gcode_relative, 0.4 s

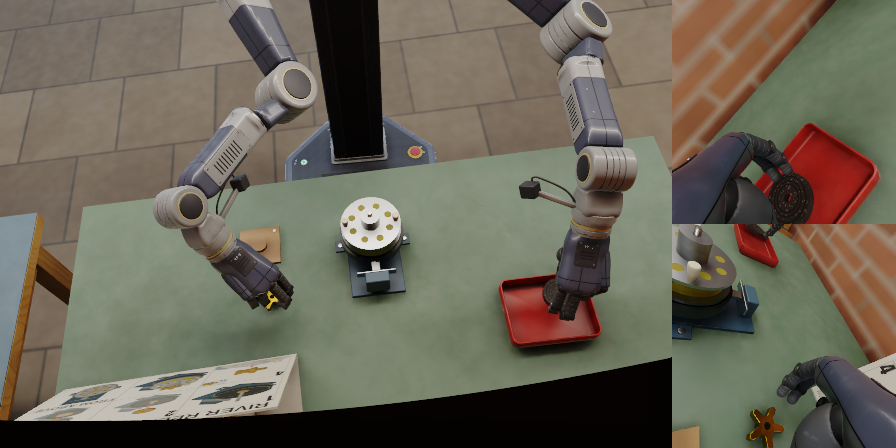R 631 -174 49, 0 0 -100, 61 79 0, 54, tips 15 12 124, 23 81 125, 6 81 125, -10 40 66, -21 39 59. L 682 331 57, 0 0 -100, -97 26 0, 48, tips 14 -15 124, 24 -78 126, 6 -79 125, -10 -43 56, -22 -42 51. Base. Camera 1065 21 1023, -50 -6 -87, 4 99 -9

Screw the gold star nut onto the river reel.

T1 G91 G1 X0.4 Y-1.4 Z-9.1 A-0.3 B-0.1 C0.5 S53.5
T2 G91 G1 X0.0 Y0.0 Z0.0 A0.0 B0.0 C0.0 S32.9
